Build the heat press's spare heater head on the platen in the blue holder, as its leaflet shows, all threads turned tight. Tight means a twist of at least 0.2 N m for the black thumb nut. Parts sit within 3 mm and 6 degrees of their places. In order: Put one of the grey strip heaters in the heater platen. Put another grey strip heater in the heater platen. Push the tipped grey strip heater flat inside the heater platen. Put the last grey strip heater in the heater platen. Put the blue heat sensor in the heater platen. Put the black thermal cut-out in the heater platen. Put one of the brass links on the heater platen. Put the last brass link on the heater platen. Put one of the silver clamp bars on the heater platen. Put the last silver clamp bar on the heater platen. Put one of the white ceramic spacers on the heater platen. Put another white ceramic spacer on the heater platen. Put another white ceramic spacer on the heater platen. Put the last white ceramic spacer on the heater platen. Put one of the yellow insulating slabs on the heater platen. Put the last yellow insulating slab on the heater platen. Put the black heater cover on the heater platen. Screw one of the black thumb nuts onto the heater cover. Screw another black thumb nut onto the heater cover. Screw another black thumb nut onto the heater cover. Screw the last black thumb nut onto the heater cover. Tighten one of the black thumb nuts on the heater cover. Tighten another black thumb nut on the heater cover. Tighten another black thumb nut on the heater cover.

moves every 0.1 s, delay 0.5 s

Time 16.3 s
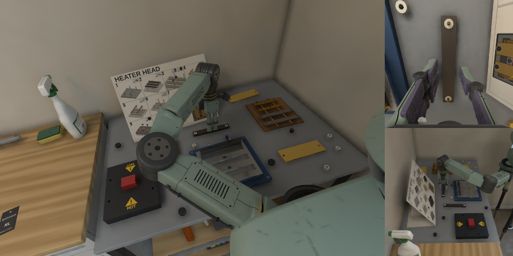C545 R504643399500600500477500597035e469589316

R500506500
R500502500
R500501500
R500501500500501499480
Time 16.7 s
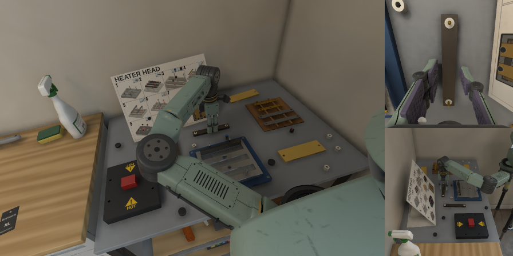C545 R504647399500600500477500597035e469591316

R500500500
R500499500500500500500
hold
hold
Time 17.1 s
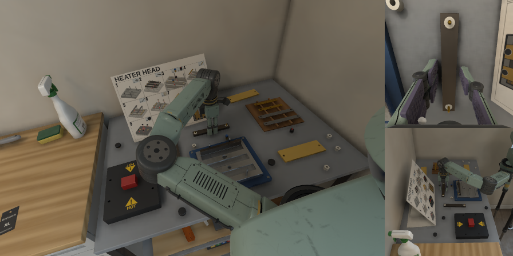C545 R504649399500600500477500597036e468592316

hold
hold
hold
hold
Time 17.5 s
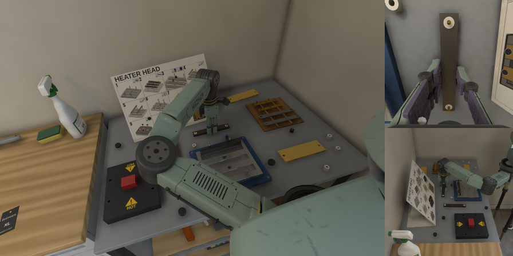C545 R504649399500600500478500598024e468592316

hold
R502489492
R505477482
R508469469501499500500
R511467460
R512468455499499500500
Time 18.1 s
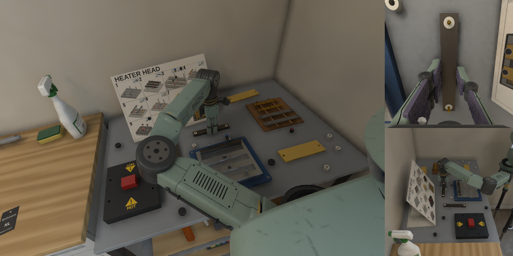C545 R504649399500600500478500598023e468592316

R512469454
R512469453499499500500
R512470454
R513474453499499499500e502487464
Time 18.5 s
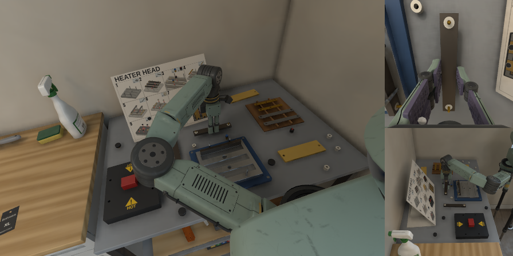C545 R506641392500600501477499597023e467587310

R513482454
R509502464
R506522478
R503534490499499500500
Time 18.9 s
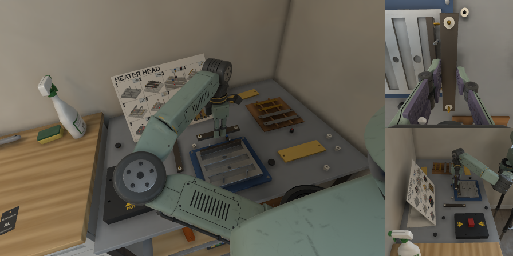C545 R511628372499600501476499597023e466580295

R501536496
R500533499
R500527500
R500515500
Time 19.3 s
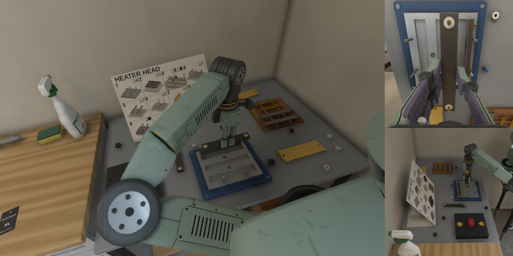C545 R516623352500600501475499597023e464579279

R500505500
hold
hold
R500500500
